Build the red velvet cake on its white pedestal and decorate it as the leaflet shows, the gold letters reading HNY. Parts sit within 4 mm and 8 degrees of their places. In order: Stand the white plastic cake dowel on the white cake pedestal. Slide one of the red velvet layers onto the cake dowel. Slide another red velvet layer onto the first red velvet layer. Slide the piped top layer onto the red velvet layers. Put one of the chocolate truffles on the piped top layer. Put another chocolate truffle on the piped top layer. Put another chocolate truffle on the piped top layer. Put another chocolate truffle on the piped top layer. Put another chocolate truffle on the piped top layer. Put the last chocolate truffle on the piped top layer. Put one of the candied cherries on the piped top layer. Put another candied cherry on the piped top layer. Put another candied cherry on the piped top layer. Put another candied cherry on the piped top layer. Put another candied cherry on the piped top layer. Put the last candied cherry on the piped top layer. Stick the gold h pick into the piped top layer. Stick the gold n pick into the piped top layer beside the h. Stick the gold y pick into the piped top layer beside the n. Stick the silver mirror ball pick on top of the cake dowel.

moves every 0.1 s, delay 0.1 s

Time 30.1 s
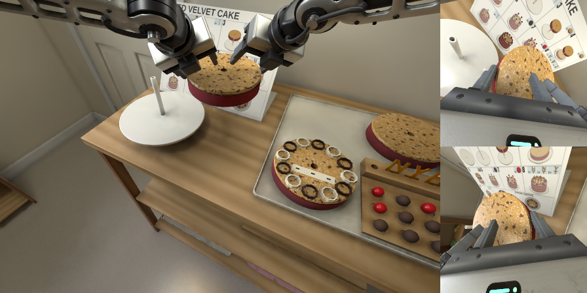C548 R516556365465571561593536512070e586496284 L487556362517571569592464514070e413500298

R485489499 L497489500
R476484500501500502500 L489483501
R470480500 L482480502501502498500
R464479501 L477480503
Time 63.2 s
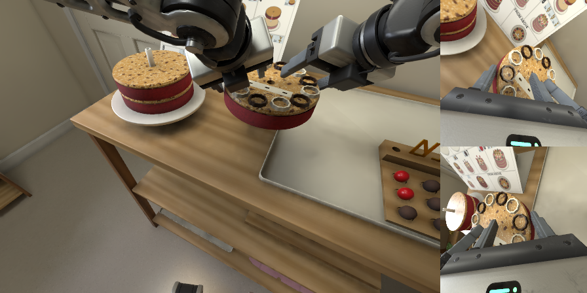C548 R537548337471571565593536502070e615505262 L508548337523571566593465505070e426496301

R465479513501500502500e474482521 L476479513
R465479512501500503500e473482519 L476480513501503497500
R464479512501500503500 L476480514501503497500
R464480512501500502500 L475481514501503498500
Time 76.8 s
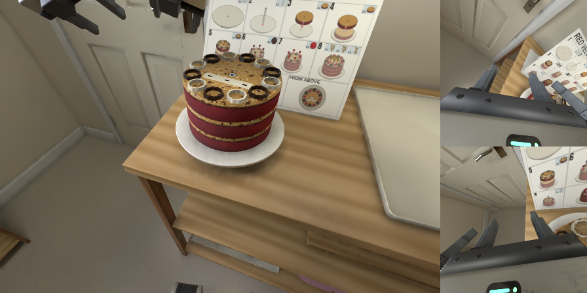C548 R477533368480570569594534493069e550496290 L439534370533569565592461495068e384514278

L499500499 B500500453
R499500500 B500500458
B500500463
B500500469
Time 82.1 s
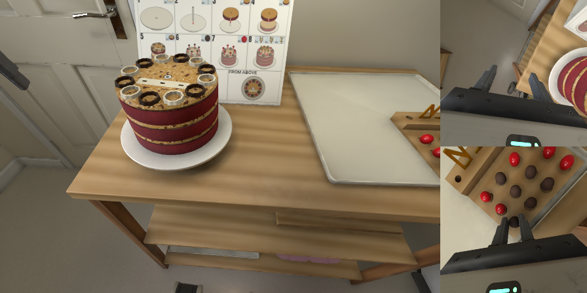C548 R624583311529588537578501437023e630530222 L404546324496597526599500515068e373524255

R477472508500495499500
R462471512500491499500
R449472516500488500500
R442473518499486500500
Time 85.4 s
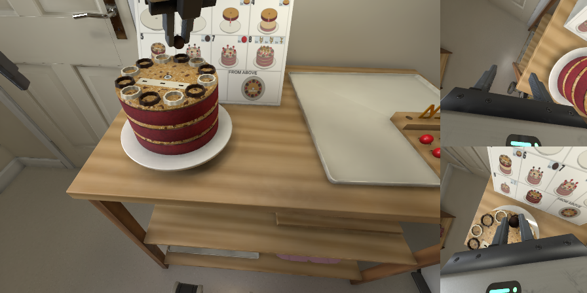C548 R478539354476588541586500551023e552500294 L404546324496597526599500515068e373524255

R500512500
R500507500500500500508
R500503500
R500501500
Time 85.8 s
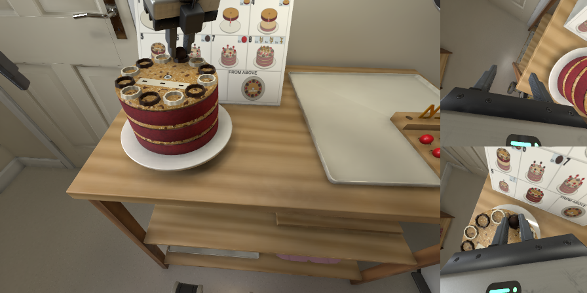C548 R478544354476588541586500551031e553502294 L404546324496597526599500515068e373524254

hold
R500499500
R500494500
R501486500
R505478498500501500500
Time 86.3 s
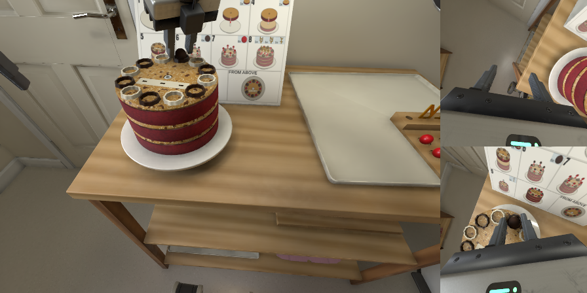C548 R478543354476588541586500551031e553501294 L404546324496597526599500515068e373524254

R512474497500503500500
R527480494500506500500
R540490489500509500500
R553500486500512500500
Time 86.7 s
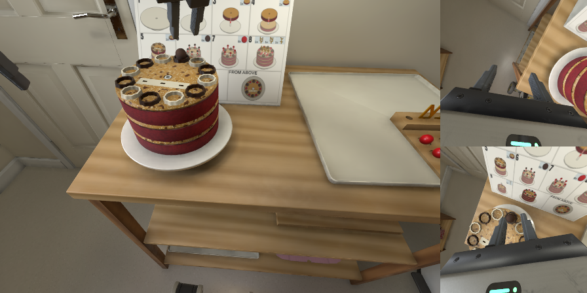C548 R487533352479588542589500545031e562495291 L405546324496597526599500515068e373524254

R562508484500515500500
R566513483499516500500
R567514482499516500500e552498477
R567514482499516500500e550500473
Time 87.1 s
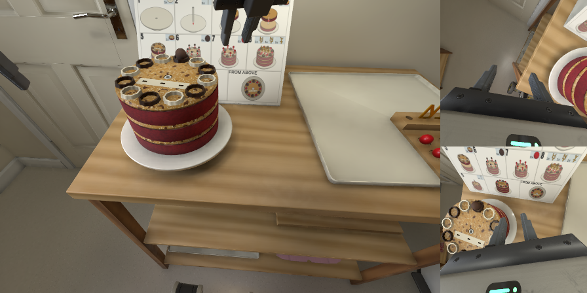C548 R514536345488588546597500525031e586494283 L404546324496597526599500515068e372524254

R568513481499516500504 L500500500
R568512481499516499500
R568511482499517499500
R568511482500517500500
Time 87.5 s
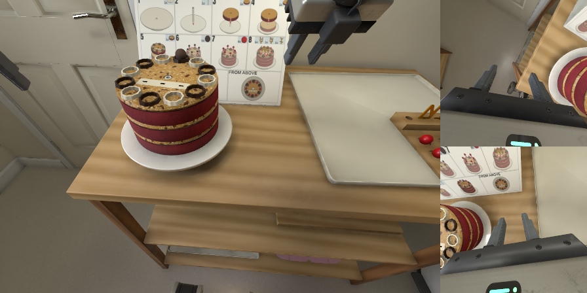C548 R543542336499588547600500501035e606498269 L404546324496597526599500515068e372524254

R569511481500516500500e536517461
R568512481499516499500e531517460
R567514481499516499500e527521461
R567516481499516499500e525526461
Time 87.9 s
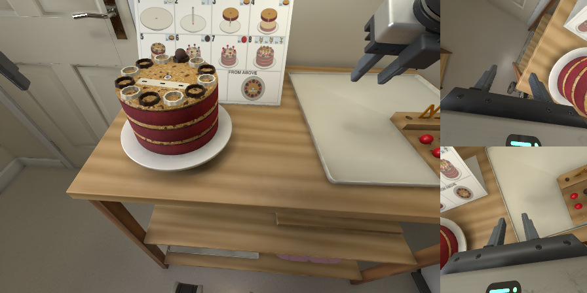C548 R573547328511588546597501476035e621506252 L405546324496597526599500515068e373524255

R566519481500516500500e520527461
R565522482500515500500
R563524482500515499500
R562528482499515499500
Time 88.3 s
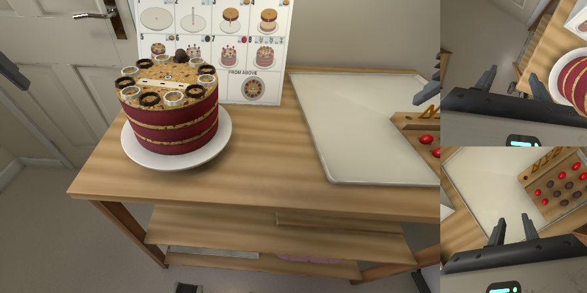C548 R602555320521588542589501454035e629519234 L405546324496597525599500515068e373524254

R560531482499515500500
R557533483500514500500
R551533485500513499500
R537526489500509499500
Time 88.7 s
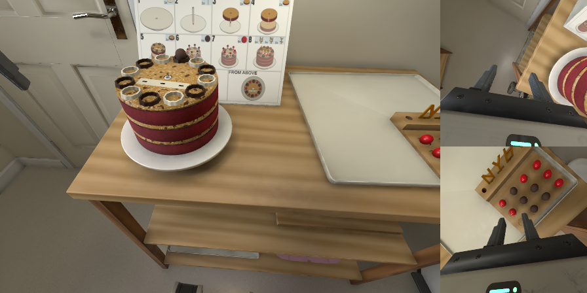C548 R628569312529588536577501436035e630529222 L405546324496597526599500515068e373524255

R523517493500505499500
R511508497
hold
hold
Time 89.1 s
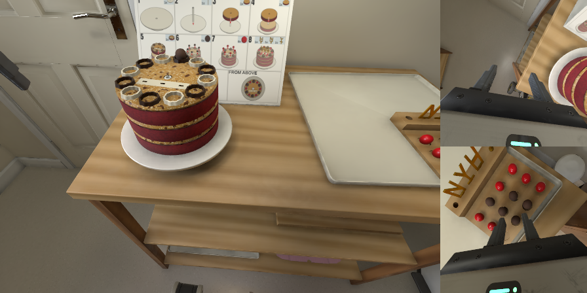C548 R637576310533588534572500431035e630531220 L405546324496597526599500515068e373524255

hold
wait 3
R500499501
hold
hold
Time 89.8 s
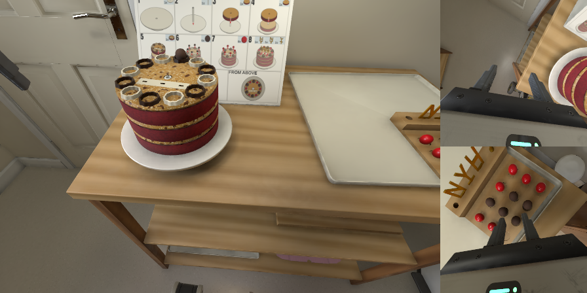C548 R637576310533588534572500431035e630531220 L405546324496597526599500515068e373524255

hold
R500505500
R501510500
R502516499
R502519499
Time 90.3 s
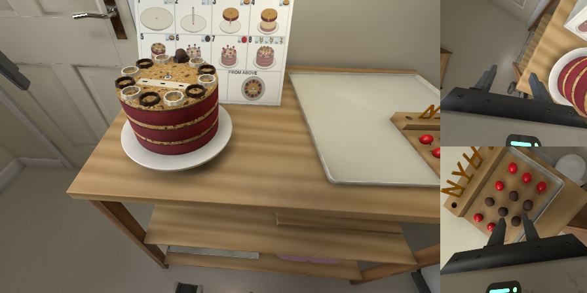C548 R637578310533588534572500431035e630531220 L405546324496597526599500515068e373524255

R501517500
R500511500500500500486
hold
hold
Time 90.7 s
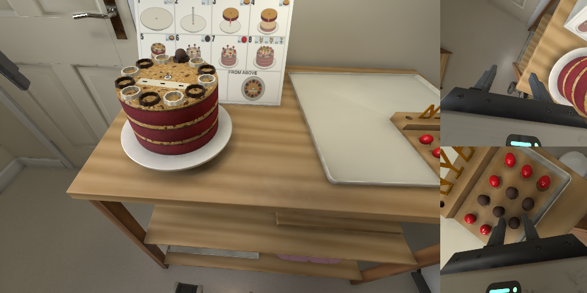C548 R637585310533588534572500431023e630531220 L405546324496597526599500515068e373524255

hold
hold
R500494500
R498487501
R488478503500498500500
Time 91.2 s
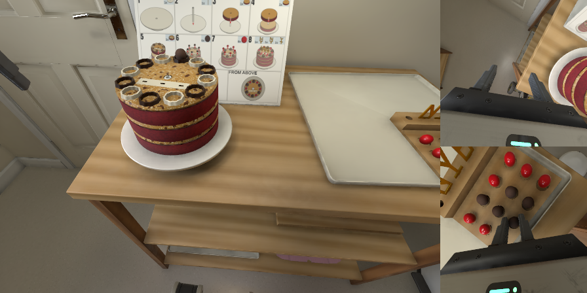C548 R637583310533588534572500431023e630531220 L405546324496597526599500515068e373524255

R476472506500494500500
R460471510500490500500
R447474513500486500500
R441475514500484500500e499482524 Le501500500
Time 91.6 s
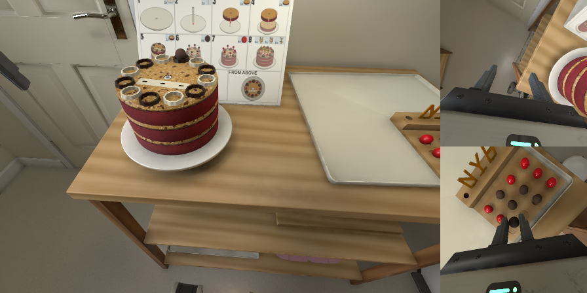C548 R624571313529588538580500440023e630528225 L405546324496597526599500515068e372524255

R439475515500482501500e497477527
R438474515500482500500e494474532
R438476514499483500500e491473535
R438475514500483501500e487471535
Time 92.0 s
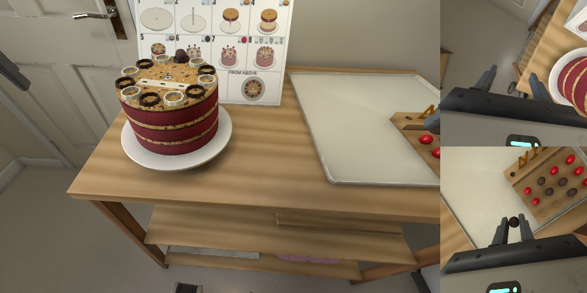C548 R596560320518588544593499463023e627517239 L405547324496597525599500515068e373525255

R438474514500483501500
R438474514500483500500
R438475514500483500500
R438476514500483501500e472473534
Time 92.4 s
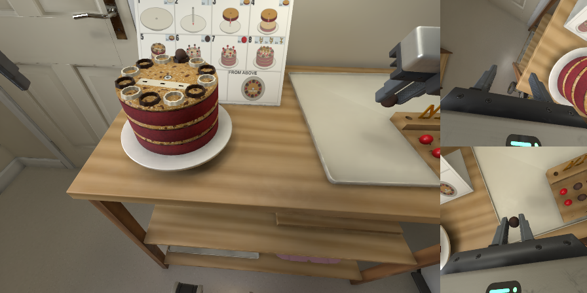C548 R572550325508588546599499484023e621507251 L405546324496597526599500515068e373525255

R437477514500483501500e469474532
R436477514500483501500
R436479514500483501500
R436481514501482500500
